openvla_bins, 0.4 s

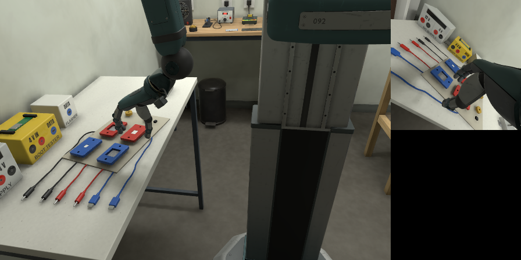R -168 3 773, -6 83 55, -96 -19 19, 63, tips 15 8 125, 21 86 126, 4 86 125. Base. Camera 1334, -7 -84 -53

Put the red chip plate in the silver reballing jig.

108 101 181 123 159 123 170 128 128 128 128 128 128 128 128 128 128 128 128
